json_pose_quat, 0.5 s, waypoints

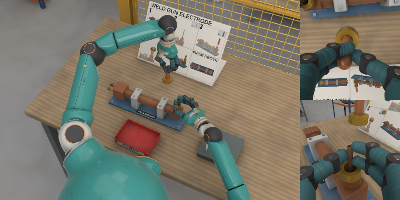R 504 147 150, 31 94 -16, 95 -31 0, 3, tips 0 -10 145, 12 10 146, -12 9 146. L 561 260 230, -1 0 -100, -10 100 0, 2, tips 0 9 144, 12 -2 143, -12 -19 148. Base. Camera -257 -397 1356, 45 42 -79, 65 -76 -3
{"right": {"position": [0.504, 0.147, 0.150], "rotation": [0.380, -0.615, -0.448, -0.526], "gripper": 0.003, "thumb": [0.000, -0.010, 0.145], "index": [0.012, 0.010, 0.146], "middle": [-0.012, 0.009, 0.146]}, "left": {"position": [0.561, 0.260, 0.230], "rotation": [0.003, 0.050, -0.999, 0.002], "gripper": 0.002, "thumb": [0.000, 0.009, 0.144], "index": [0.012, -0.002, 0.143], "middle": [-0.012, -0.019, 0.148]}, "base": [0.000, 0.000, 0.000]}

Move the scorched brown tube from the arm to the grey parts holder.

{"right": {"position": [0.504, 0.147, 0.180], "rotation": [0.381, -0.618, -0.447, -0.522], "gripper": 0.000, "thumb": [0.000, 0.003, 0.139], "index": [0.012, 0.000, 0.142], "middle": [-0.012, 0.001, 0.142]}, "left": {"position": [0.561, 0.259, 0.232], "gripper": 0.000, "thumb": [0.000, -0.007, 0.135], "index": [0.012, -0.008, 0.146], "middle": [-0.012, 0.009, 0.134]}}
